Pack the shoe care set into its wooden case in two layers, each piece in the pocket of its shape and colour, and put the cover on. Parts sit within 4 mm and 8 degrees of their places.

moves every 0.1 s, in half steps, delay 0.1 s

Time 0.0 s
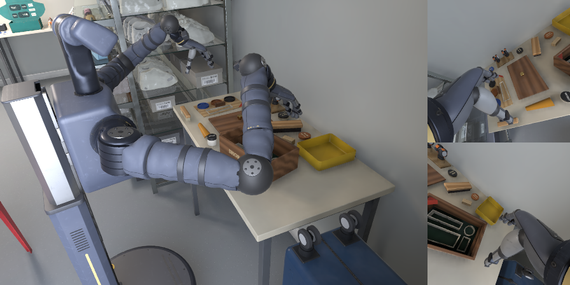C533 R539620468500600500588500548096t515488623i521606624m504606625r487607622l472604602e511611386 L473611573500600500412500452096t515512623i521394624m504394625r487393622l472396602e388605589

hold
Rm500498500
Ri498500500m500481499r500489501l500498501
Ri496500500m500456485r500458494l502476507
Ri495500500m502444462r502436467l506446496
Rm502458456r503448447l507438468
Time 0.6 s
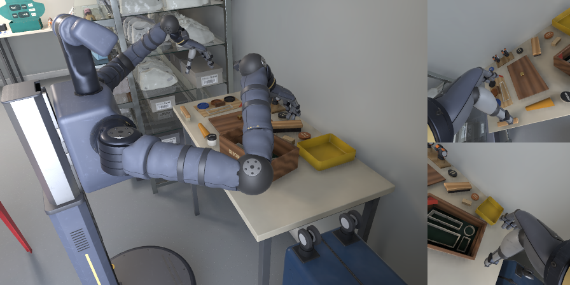C533 R539620468500600500588500548081t515488623i518606624m504562610r488564615l474578609e511611386 L473611573500600500412500452096t515512623i521394624m504394625r487393622l472396602e388605589

Ri498500500m502481468r502475456l504461454
Rl502488462
Rm500499493
Rm500500495r500501495l501501494
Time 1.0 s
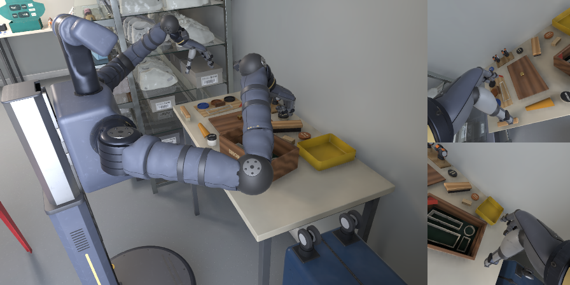C533 R539620468500600500588500548072t515488623i516605624m506543578r490539571l479539562e511611386 L473611573500600500412500452096t515512623i521394624m504394625r487393622l472396602e388605589

Rr500500498l500500498 Lm500502500
Rr500500498 Li498500500m500519499r500511501l500502501
Rr500500498 Li496500500m500544485r500542494l502524507
Rr500500498 Li495500500m501556462r502564467l506554496
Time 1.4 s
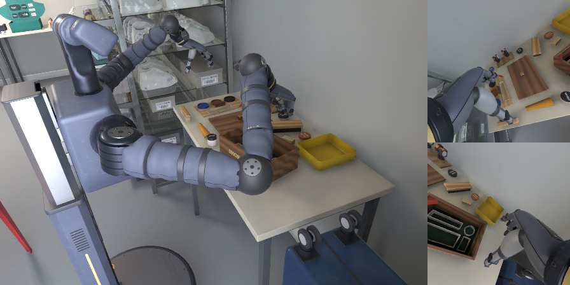C533 R539620468500600500588500548072t515488623i516605624m506544574r490539568l478539560e511611386 L473611573500600500412500452092t515512623i519394624m504415623r487408622l472402605e388605589

Rr500501499 Lm502542456r503552448l507562468
Rr500501499 Li498500500m502519468r502524453l504539454
Ll502512462
Lm501501493
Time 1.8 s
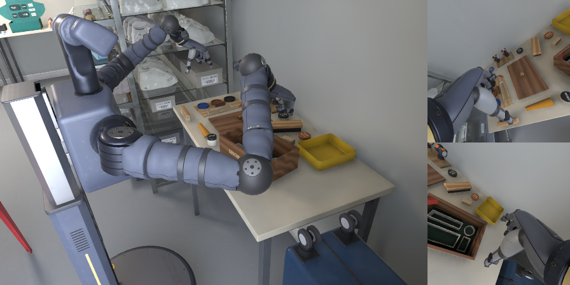C533 R539620468500600500588500548072t515488623i516605624m506544574r490540566l478539560e511611386 L473611573500600500412500452071t515512623i516395624m506456579r490460569l478462565e388605589

Rt500501500i500499500 Lt500499500i500501500m500500495r500500497
R490506511t500509501i499491501 L494514506t500491501i500509501l500500498
R474518529t500511501i500489501 L481536519501504498500t500487501i500512501
R457530549t500515501i500484501 L468558532501506496500t500485501i500515501
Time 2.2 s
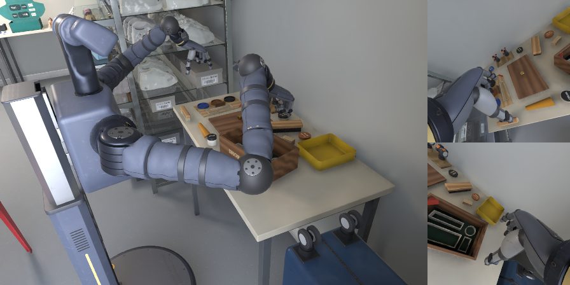C533 R536622471500600500588500548060t515495624i515597625m506544574r490540566l478539560e511612388 L472614574500600500412500453060t515504624i516403625m506456574r490460566l478461560e384607589

R445538564t500513500i500486500 L459576541501506496500t500487500i500514500
R438542572t500513500i500488500 L455586546501506496500t499487500i499513500
R438544572t500508500i500493500l501500499 L455586546501508496500t499486500i499512500
R437544570t501523498i502478498m500500497r500500498l501500498 L455584546501508496500t500487500i500511500
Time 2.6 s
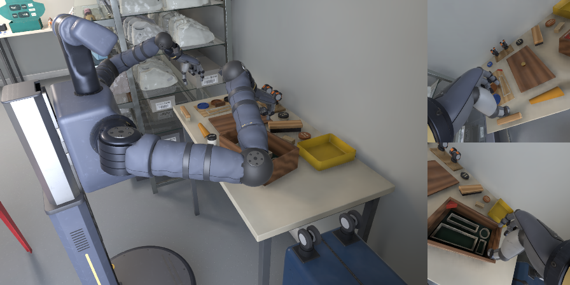C533 R524631486500600500588500548038t515510624i515582625m506544574r490540566l479539560e513615401 L462632584503600501409503458035t515488624i515420625m506456574r490460566l478461560e363611588

R437544570t500506500i500494500m501500500r501500500l501500500e503504562 L455584546502508494500t501496500i501505500
R439542570t499498500i499504500m500500501r500500501l500500501e500496570 L455584548504508495500t502482497i502519497m500500498r500500498l501500498
R438542572t499490501r500500501e498494569 L452582549503506497500t500498500i500502500m500500501r501500500l501500500
R439544570e493494571 L458572543501506496500t499501500i499500500m500500501r500500501
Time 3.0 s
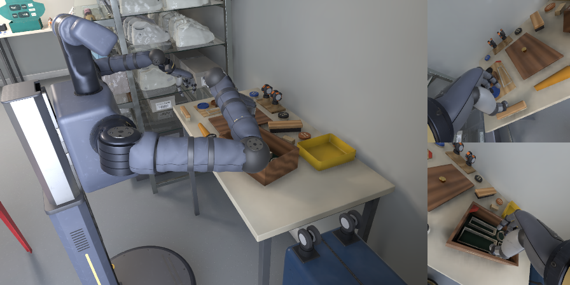C533 R510640501500600500588500548032t515514624i515579625m506544574r490540566l479539560e513616416 L452651595506600503407507463013t516474623i516435624m506457573r490460565l479461559e346607583

R439542570i500502500 L470552534t499505501i499493501m500500501r500500501
R437544570e484498581 L480532521501502498500
R439544570e483486577 L490516511501502498500
R439540570e479474577
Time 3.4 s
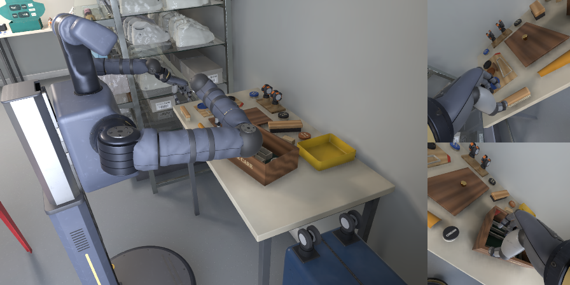C533 R496650517500600500588500548036t515512625i515581625m506544575r490540566l479539560e510614433 L447659600508600503407509465022t515479624i515428625m506457574r490460566l479461560e341605581

R438540572
R446534562
R458528545 L500500500
R474516527
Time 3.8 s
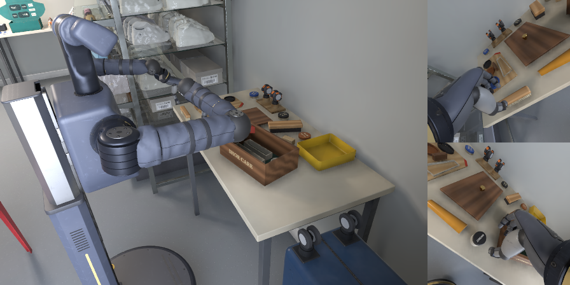C533 R484658530500600500588500548036t515512625i515581625m506544575r490540566l479539560e503614448 L447659600508600503407509466021t515479624i515428625m506457574r490460566l479461560e341605581

R487508513
R496502505 L501498498
hold
R500500500
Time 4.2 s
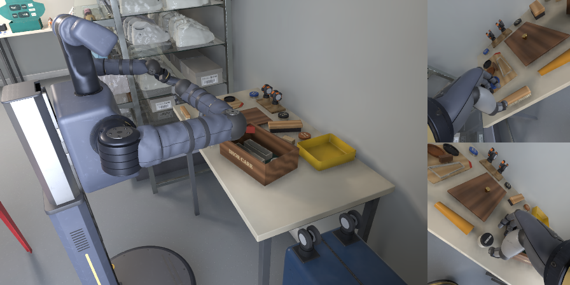C533 R482659532500600500588500548036t515512625i515581625m506544575r490540566l479539560e502614450 L447659600508600503407509466021t515479624i515428625m506457574r490460566l479461560e341605581

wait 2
R501518498
R501548498
R502562501
R502554501
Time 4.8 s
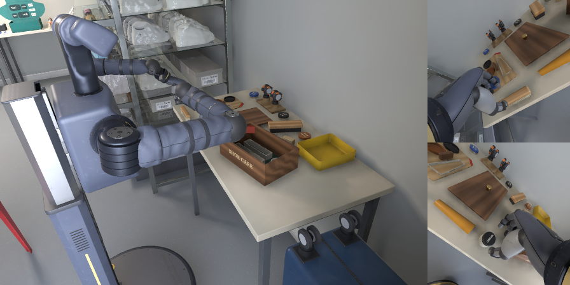C533 R482666532500600500588500548036t515512625i515581625m506544575r490540566l479539560e501618450 L447659600508600503407509466021t515479624i515428625m506457574r490460566l479461560e341605581

R500538500
R498520499
R498510499
hold
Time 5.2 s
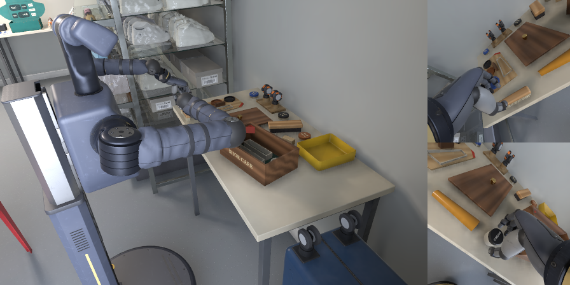C533 R482673532500600500588500548036t515512625i515581625m506544575r490540566l479539560e501621450 L447659600508600503407509466021t515479624i515428625m506457574r490460566l479461560e341605581

hold
Rt500501500i500499500
Rt500506500i500495500
hold
Ri500495500
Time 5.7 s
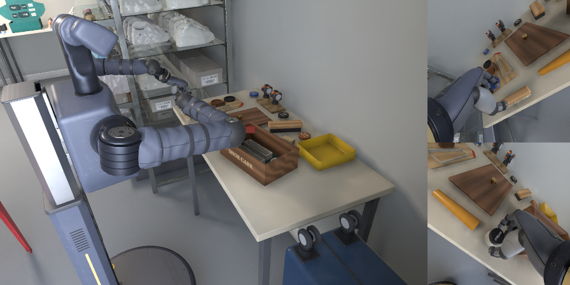C533 R482673532500600500588500548030t515516625i515578625m506544575r490540566l479539560e501621450 L447659600508600503407509466021t515479624i515428625m506457574r490460566l479461560e341605581

Rt500504500i500495500
Rt500504500i500495500
Rt500504500i500495500
Rt500505500i500501500
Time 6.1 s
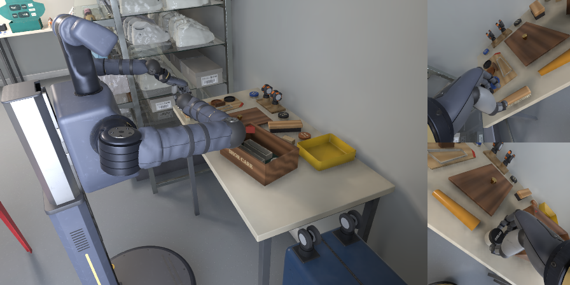C533 R482673532500600500588500548024t515520625i515574625m506544574r490540566l479539560e501621450 L447659600508600503407509466021t515479624i515428625m506457574r490460566l479461560e341605581

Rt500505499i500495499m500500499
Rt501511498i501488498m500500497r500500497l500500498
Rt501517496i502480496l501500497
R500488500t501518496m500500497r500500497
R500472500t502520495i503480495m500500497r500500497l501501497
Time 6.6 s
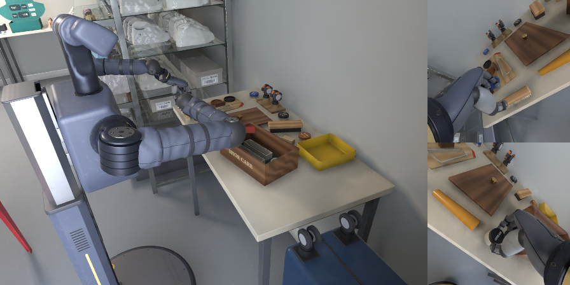C533 R482672532500600500588500548022t515521625i515572625m506544571r490540563l479539557e501621450 L447659600508600503407509466021t515479624i515428625m506457574r490460566l479461560e341605581

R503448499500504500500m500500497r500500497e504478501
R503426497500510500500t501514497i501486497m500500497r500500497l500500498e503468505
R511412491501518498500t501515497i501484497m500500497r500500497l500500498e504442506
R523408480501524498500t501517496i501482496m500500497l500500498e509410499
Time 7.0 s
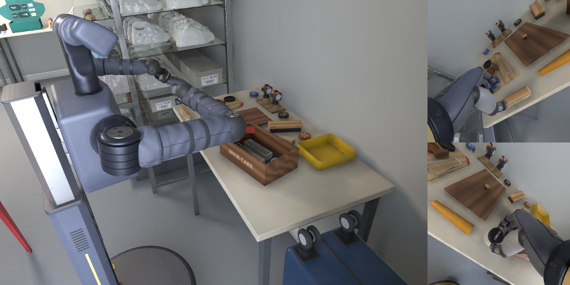C533 R484658531500600500591499541021t515522624i515572625m506544568r490540560l479540554e502612451 L447659600508600503407509466021t515479624i515428625m506457574r490460566l479461560e341604581

R543418466500528500500t502519495i503480495m500500497r500501497l500501498e512404483
R560436452500530500500m500500497l500501498e516418465
R573456444500530500500e521444450
R579472440500530500500m500501498r499501499l500501499e518448447
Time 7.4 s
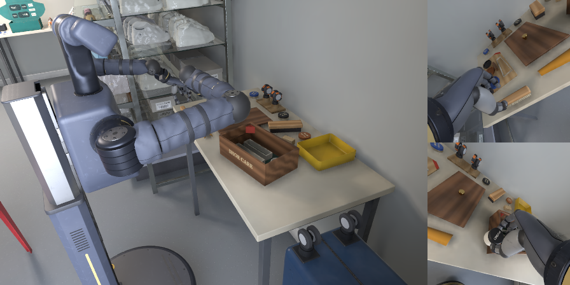C533 R496643522501600501598499520021t515522624i516572626m506544564r490541557l478541552e505595443 L447659600508600503407509466021t515479624i515428625m506457574r490460566l479461560e341604581

R581486438499530497500
R581494438499530497500
R583502439500532500500i502481495r500501499l500501499
R584508437500532500500
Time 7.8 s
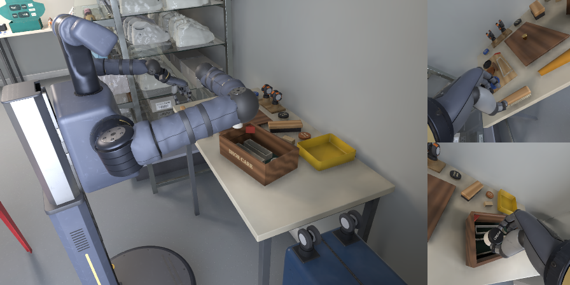C533 R514642509502600500600498497022t515522624i516572626m506545563r490542557l478542551e509591431 L447659600508600503407509466021t515479624i515428625m506457574r490460566l479461560e341605581

R582512436499530497500
R579514438499528497500
R579514440499530497500
R581514440499530497500
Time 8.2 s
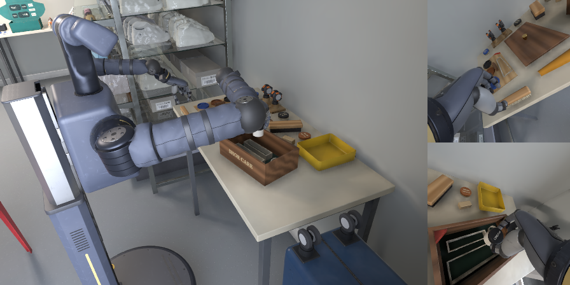C533 R532645495503600499596497474022t515522624i515572626m506545563r490542556l478542551e512593421 L447659600508600503407509466021t515479624i515428625m506457574r490460566l479461560e341605581

R570512447500526500500
R554506459500520500500
R534502473499512497500
R517500487499506497500
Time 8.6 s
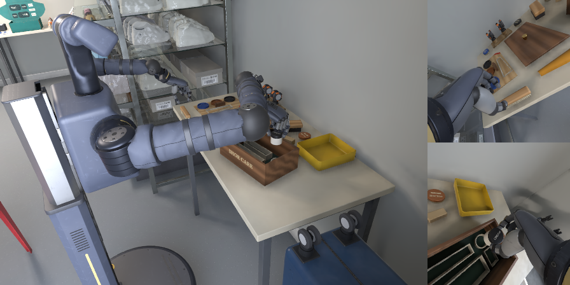C533 R545647486503600499591497459022t515522624i515572626m506545563r490542556l478542551e513594417 L447659600508600503407509466021t515479624i515428625m506457574r490460566l479461560e341605581

hold
hold
R498504499
R496530499501500496500
